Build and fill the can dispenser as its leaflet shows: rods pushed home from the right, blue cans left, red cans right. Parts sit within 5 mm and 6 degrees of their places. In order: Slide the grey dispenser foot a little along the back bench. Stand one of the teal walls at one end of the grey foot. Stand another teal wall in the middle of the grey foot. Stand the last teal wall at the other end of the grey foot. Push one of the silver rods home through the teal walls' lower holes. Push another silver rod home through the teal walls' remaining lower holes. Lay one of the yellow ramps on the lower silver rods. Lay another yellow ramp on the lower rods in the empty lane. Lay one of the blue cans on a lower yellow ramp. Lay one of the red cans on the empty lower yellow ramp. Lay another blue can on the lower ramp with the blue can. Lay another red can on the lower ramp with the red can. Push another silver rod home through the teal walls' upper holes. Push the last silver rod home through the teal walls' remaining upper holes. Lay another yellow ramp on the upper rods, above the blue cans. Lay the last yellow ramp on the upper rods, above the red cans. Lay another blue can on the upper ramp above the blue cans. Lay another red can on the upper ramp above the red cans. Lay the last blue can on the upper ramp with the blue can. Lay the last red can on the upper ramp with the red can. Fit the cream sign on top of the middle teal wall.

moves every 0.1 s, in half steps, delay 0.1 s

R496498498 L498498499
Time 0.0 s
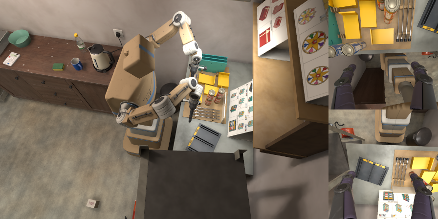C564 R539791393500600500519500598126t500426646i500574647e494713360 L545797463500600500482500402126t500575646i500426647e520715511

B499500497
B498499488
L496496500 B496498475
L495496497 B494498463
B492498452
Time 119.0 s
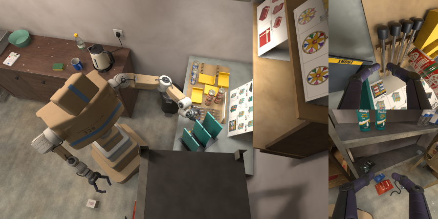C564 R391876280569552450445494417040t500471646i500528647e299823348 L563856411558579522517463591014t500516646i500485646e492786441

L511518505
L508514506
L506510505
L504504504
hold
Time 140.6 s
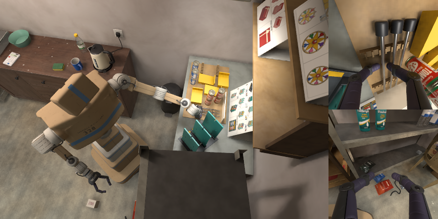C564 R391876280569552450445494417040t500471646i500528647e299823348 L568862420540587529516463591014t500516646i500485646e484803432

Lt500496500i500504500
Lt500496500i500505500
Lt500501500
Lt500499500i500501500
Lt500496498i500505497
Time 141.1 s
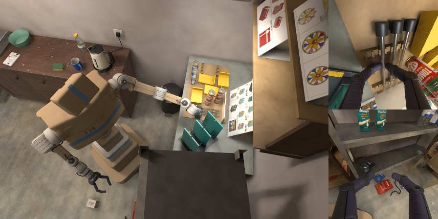C564 R391876280569552450445494417040t500471646i500528647e299823348 L568862420540587529516463591006t500512646i500490647e484803432

Lt500492497i500509496
hold
hold
L497492501
L497478501
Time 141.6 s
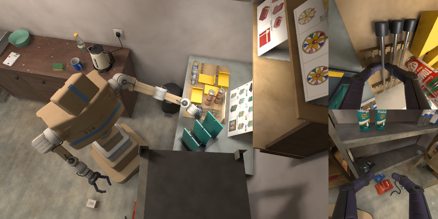C564 R391876280569552450445494417040t500471646i500528647e299823348 L568862420540587529516463591003t500511646i500490646e484803432

L497462501i500509496
L497452501
L497446501
L498454499
L496468498
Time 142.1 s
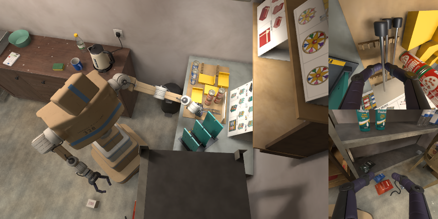C564 R391876280569552450445494417040t500471646i500528647e299823348 L568852420540587528516463591003t500510645i500490646e485802433

L496482500
hold
hold
hold
L485498508494496495500t500491496i500514493
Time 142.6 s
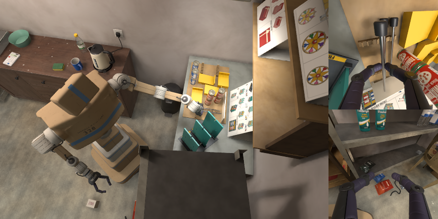C564 R391876280569552450445494417040t500471646i500528647e299823348 L568849420540587528517463591003t500510645i500490646e485802433

L470500519487494489500t500487494i500519490
L454502529482492482500
L444502532479490479500i500519491
L434502525475488479500
L427498513475488479500
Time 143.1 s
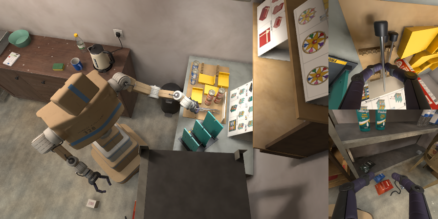C564 R391876280569552450445494417040t500471646i500528647e299823348 L558850425550585519506475597002t500510645i500491646e473814441

L420492489475488479500
L413486468475490479500
L414480448477492484500
L414478435479494487500
L419478426482494491500
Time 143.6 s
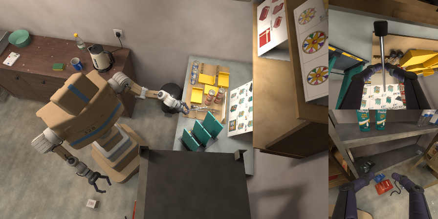C564 R391876280569552450445494417040t500471646i500528647e299823348 L538847419563577506495497600002t500510645i500491646e450827446

L422480423483496494500
L427482423483498498500
L424484419481498502500
L424486419480496504500
L423488421479494505500
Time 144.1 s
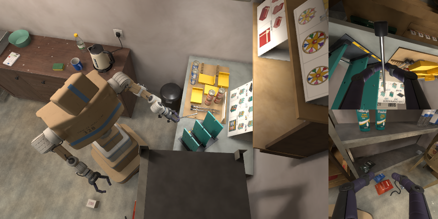C564 R391876280569552450445494417040t500471646i500528647e299823348 L518843399566575497491512599002t500510645i500491646e446826452

L422492423478494509500
L421498425477494511500
L420502424474492512500
L422506423473490509500
L427510419470490505500
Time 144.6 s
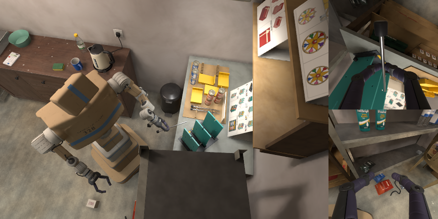C564 R391876280569552450445494417040t500471646i500528647e299823348 L498842379561578486482531593002t500510645i500491646e447828445

L433512415470490501500
L438516409469492496500
L449518405470492489500
L464520402469494487500
L480518405470498489500
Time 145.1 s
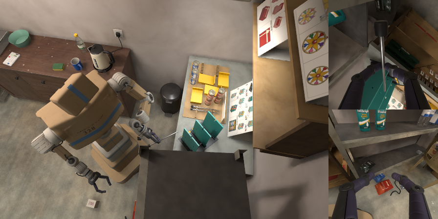C564 R391876280569552450445494417040t500471646i500528647e299823348 L483846355567568471477556579002t500510645i500491646e460824432

L505510427471500504500
L527502451475500519500
L538496479483502530500
L543492495487502534500
L544488502488502532500e449540530
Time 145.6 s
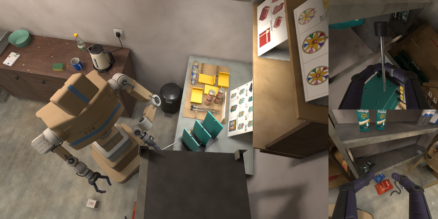C564 R391876280569552450445494417040t500471646i500528647e299823348 L487848340561567458469569566002t500510645i500491646e472815422

L542486505490502529500e417554496
L534488508495502520500e411546471
L523496512499500515500e426534465
L512498508e460514478
Le489504495
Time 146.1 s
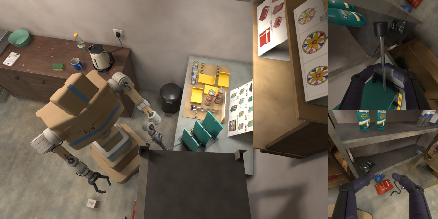C564 R391876280569552450445494417040t500471646i500528647e299823348 L495847341545576453455564562002t500510645i500491646e453826420

hold
hold
L498498490503496495500
L498510486504490491500
L504520488508486488500
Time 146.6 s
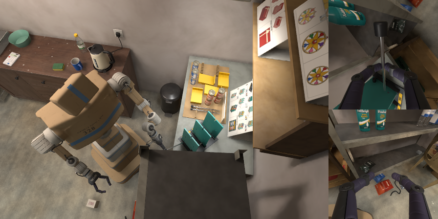C564 R390876280569552450445494417040t500471646i500528647e299823348 L495847340548576456456564562002t500510645i500491646e454826420

L505522489508486488500
L503520486508486488500
L503518486508488488500
L502514487508490488500
L502510492506492492500
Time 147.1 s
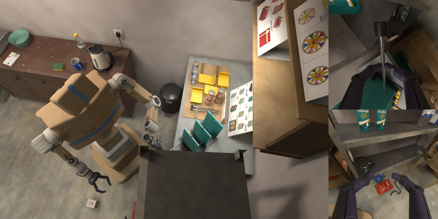C564 R391876280569552450445494417040t500471646i500528647e299823348 L497853337561573469455565561002t500510645i500491646e472814419

L500504496
hold
hold
hold
L502500505
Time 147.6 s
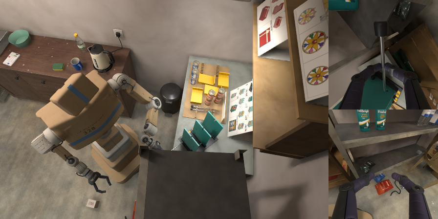C564 R391876280569552450445494417040t500471646i500528647e299823348 L497854336564572472455565562002t500510645i500491646e474812415

L503504508
L504506511
L504506511500502500500
L504506511
L504506509
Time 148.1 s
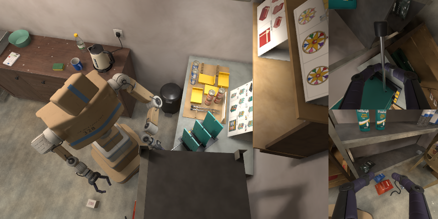C564 R391876280569552450445494417040t500471646i500528647e299823348 L498856338564572471455564562002t500510645i500491646e475811417

L502502505
hold
hold
L501496503
hold
L503496504
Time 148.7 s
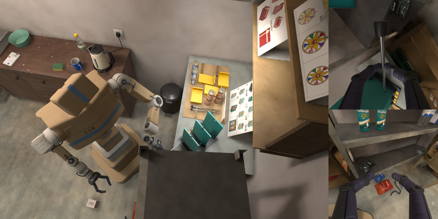C564 R391876280569552450445494417040t500471646i500528647e299823348 L499857339563572471455564562002t500510645i500491646e476810418

L504498504
L506500505
L507500504
L507498504
L504498504
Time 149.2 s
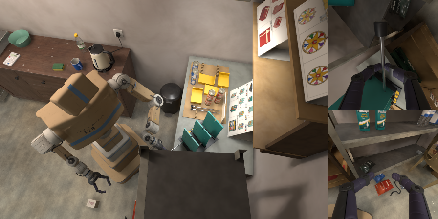C564 R391876280569552450445494417040t500471646i500528647e299823348 L501857339564572471455564562002t500510645i500491646e477810419

L502496505
hold
hold
hold
L515496514
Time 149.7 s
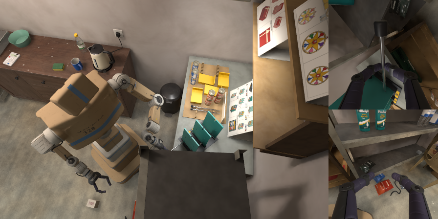C564 R391876280569552450445494417040t500471646i500528647e299823348 L502857340563572471455564562002t500510645i500491646e478809420

L531496527
L543498535
L547496537
L548496538e525472535
L547496537e526470533
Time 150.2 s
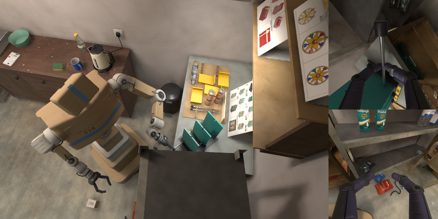C564 R391876280569552450445494417040t500471646i500528647e299823348 L511857347564572471455564562002t500510645i500491646e481806426

L542496532
L529498523
L515496514
hold
hold
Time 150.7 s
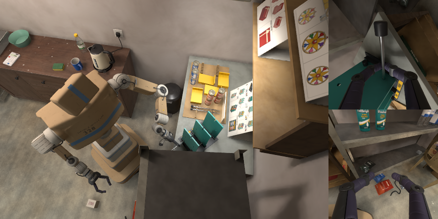C564 R391876280569552450445494417040t500471646i500528647e299823348 L520857354563572471455564562002t500510645i500491646e486801433

hold
L504498504
L510498507
L511496510
L509496509
L504496504
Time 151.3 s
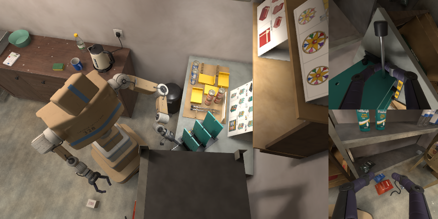C564 R391876280569552450445494417040t500471646i500528647e299823348 L522857355564572471455564562002t500510645i500491646e486800435

hold
hold
hold
L509496509
L519496516
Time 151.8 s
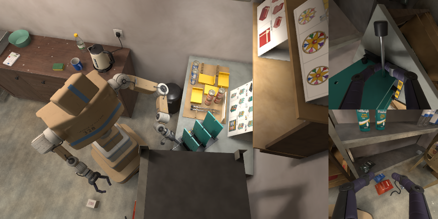C564 R391876280569552450445494417040t500471646i500528647e299823348 L522857355563572471455564562002t500510645i500491646e486799435

L521496520
L517498515
L509496509
hold
L497496501
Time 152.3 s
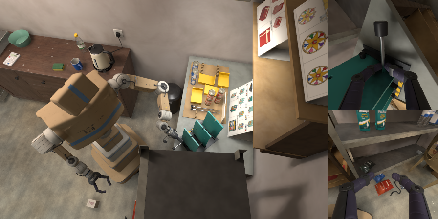C564 R391876280569552450445494417040t500471646i500528647e299823348 L527857359563572471455564562002t500510645i500491646e487797438

hold
Lt500490496i500514494
Lt500497499i500505498
Lt500501500i500499500
Lt500503500i500497500
Lt500503500i500497500
hold
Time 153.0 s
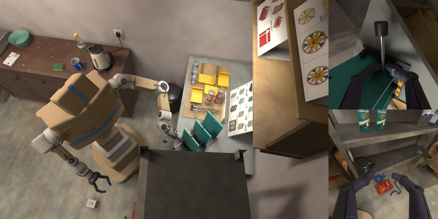C564 R391876280569552450445494417040t500471646i500528647e299823348 L527857359563572471455564562007t500513646i500488646e487797439

Li500498500
Lt500501500
L496494500t500501500i500498500
L480480504t500501500
L461468503t500501500
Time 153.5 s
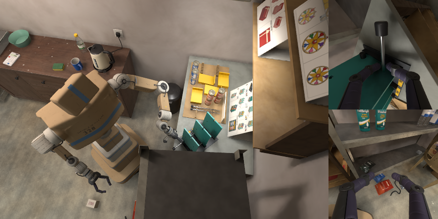C564 R391876280569552450445494417040t500471646i500528647e299823348 L527856359563572471455564562012t500515646i500486646e487797439

L440470477
L426480447
L419486430
L421492429
L447504440e476514423
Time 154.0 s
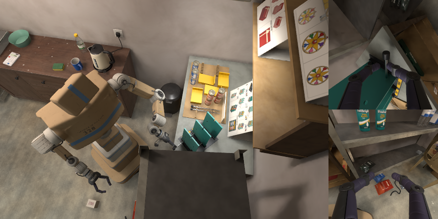C564 R391876280569552450445494417040t500471646i500528647e299823348 L510851349563572471455565562014t500515646i500485646e480808428

L483518458501498498500e518468451
L522518491e540452491
L543512517e541454521
L552504535499500502500e538458537
L552498539
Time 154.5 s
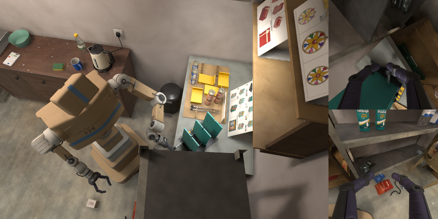C564 R391876280569552450445494417040t500471646i500528647e299823348 L511855344564571472455565562014t500515646i500485646e483804419

L547496537
L538496530
L527496522
L519496516
L513496513
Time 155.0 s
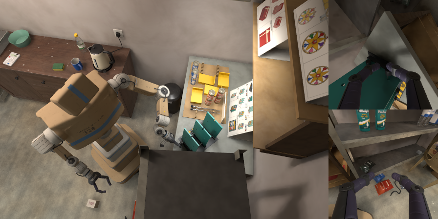C564 R391876280569552450445494417040t500471646i500528647e299823348 L522855352564572472455564562014t500515646i500485646e488797429

L513496513
L515496514
L518496513
L511496510
hold
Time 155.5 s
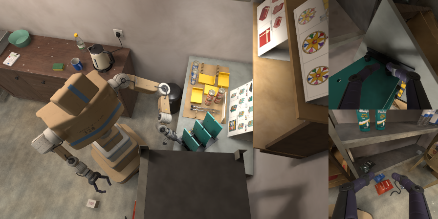C564 R391876280569552450445494417040t500471646i500528647e299823348 L526855355564572472455564562014t500515646i500485646e490794432

hold
hold
L478488496t500501500
L457476496e493512487
L442470518499506502500e492512507
L439474546500514504500e494504539
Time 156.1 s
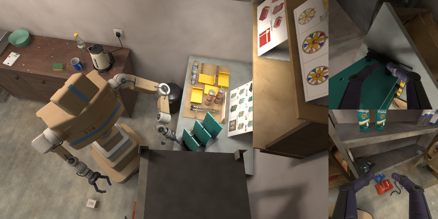C564 R391876280569552450445494417040t500471646i500528647e299823348 L522853355564572472455564562014t500516646i500485646e489795432

L450496578503520508500e496484588
L465522597505524512500
L474536606507526513500
L479536606510524512500
L484538604513520511500
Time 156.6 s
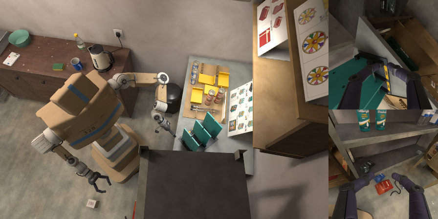C564 R391876280569552450445494417040t500471646i500528647e299823348 L511855374552577464462559571015t500516646i500485646e487789455

L487540606513520511500
L490542605514522512500
L492542606516522513500
L491544603517524515500
L488542599517526515500
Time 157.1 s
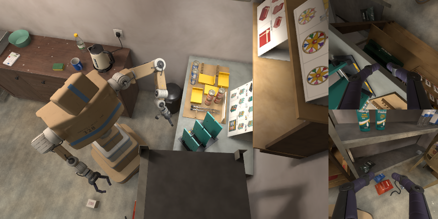C564 R391876280569552450445494417040t500471646i500528647e299823348 L508866402537586466471546584015t500516646i500485646e481775474

L489538593515524514500
L490532582513520515500
L491524563510514512500
L492516543507510508500
L495508524
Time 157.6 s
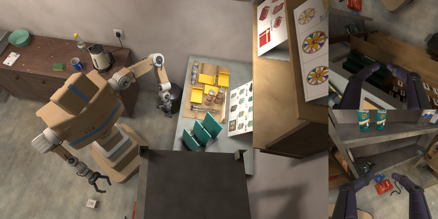C564 R391876280569552450445494417040t500471646i500528647e299823348 L505877424519594471484532593015t500516646i500485646e479768479

hold
hold
hold
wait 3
L499498497
hold
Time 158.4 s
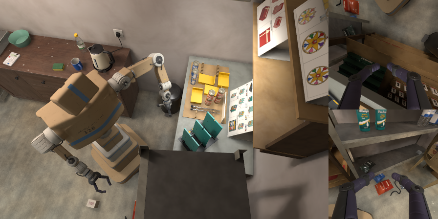C564 R391876280569552450445494417040t500471646i500528647e299823348 L505878427517595472485530594015t500516646i500485646e479768479

L498496499
hold
hold
R498492499 L497492501
R498482499e504486504 L497482501e500486500
R498470499e505470507 L498468499e500474500
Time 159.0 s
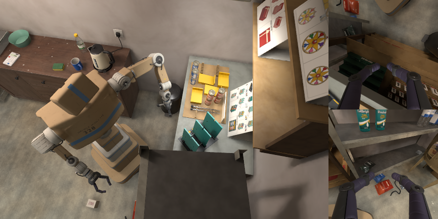C564 R391875280569552450445494417040t500471646i500528647e299823348 L505877427517595472485530594015t500516646i500485646e479768479

R497462501e506460505 L500458500e500464500
R497454501e504458506 L498452499e499458502
R497442501e501456507 L498440499e498448504
R498446499e502458505 L497446501e499452502
R498454499e503460504 L497454501e500458500
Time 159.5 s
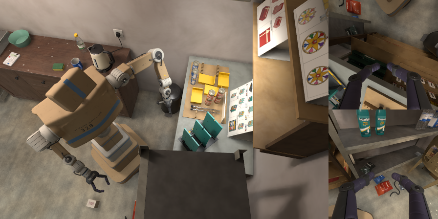C564 R391863280569552450445494417040t500471646i500528647e300813350 L505865427517595472485530594015t500516646i500485646e478757479

R498460499e504460502 L498458499e500462500
R498458499e503458504 L498458499e500462500
R498456499e503458504 L496454498e500460500
R498458499e503460504 L498456499e500460500
R497460501e503458504 L497458501e500462500
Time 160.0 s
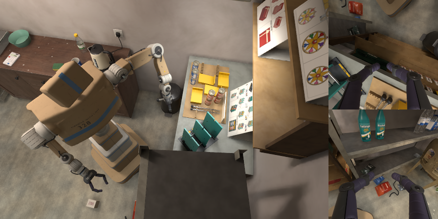C564 R391852280569552450445494417040t500471646i500528647e301802351 L505854427517595472485530594015t500516646i500485646e478746479

R497458501e503458504 L498458499e500462500
R497456501e503458504 L496456500e500458500
R498454499e503458504 L498452499e500456500
R498456499e504458502 L498454499e500458500
R498456499e504458502 L497454501e500458500
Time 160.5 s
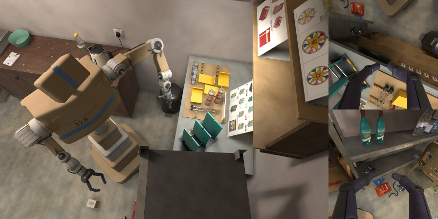C564 R391841280569552450445494417040t500471646i500528647e301791351 L505843427517594472485530594015t500516646i500485646e478735479

R496456498e503458504 L497454501e500458500
R496456498e503458504 L497456501e500460500
R497458501e503458504 L498456499e500462500
R497460501e503458504 L496458498e500464500
R497464501e505458503 L498462499e500466500
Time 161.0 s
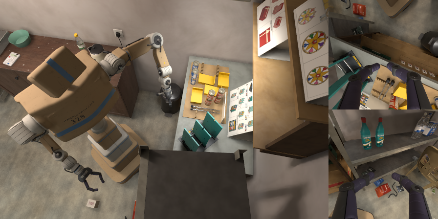C564 R391831280569552450445494417040t500471646i500528647e302780352 L505833427517595472485530594015t500516646i500485646e478724479

R498476499e506468501 L498474499e499478497
R498488499e505484503
hold
hold
hold
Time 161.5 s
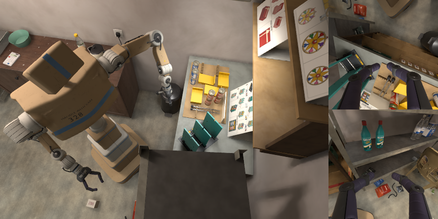C564 R391827280569552450445494417040t500471646i500528647e303774352 L505829427517595472485530594015t500516646i500485646e478720479

hold
B500502499
B502509496
B504520491
B506532487
B508543483
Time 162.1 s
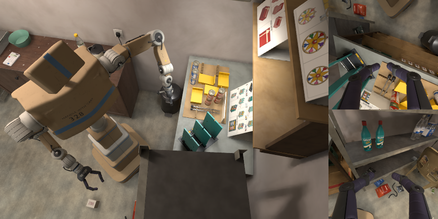C564 R392827281569552449444495418040t500471646i500528647e306774356 L508828427517595472486530594015t500516646i500485646e482719480

B511551480
B512557477
B513562475
B512561476
B512559477
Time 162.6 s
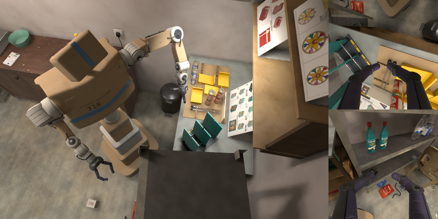C564 R408827297565552444438494422040t500471646i500528647e327774376 L535829433515595471493530595015t500516646i500485646e513719487

B511556478
B510549480
B508540484
B506527489
B503515494
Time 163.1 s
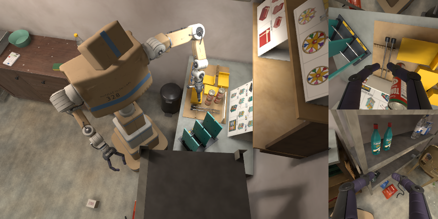C564 R425826310560552439432494427040t500471646i500528647e349774395 L561829436512595470500530595015t500516646i500485646e543719492

hold
hold
hold
hold
hold
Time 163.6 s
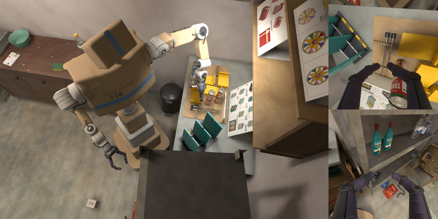C564 R426827311560552439431494428040t500471646i500528647e352774397 L564828436512595470502530595015t500516646i500485646e547719493

L499498502
hold
hold
hold
hold
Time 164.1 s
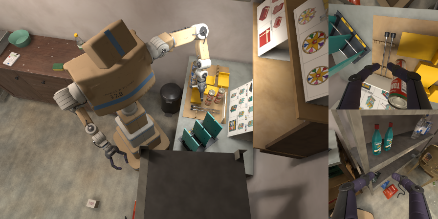C564 R427827311560552439431494428040t500471646i500528647e352774398 L564829436512595470501530595015t500516646i500485646e547719493

L499504524503504504500
L499514551503510508500
L501526574505512512500
L501532588507514513500
L499536596510514512500
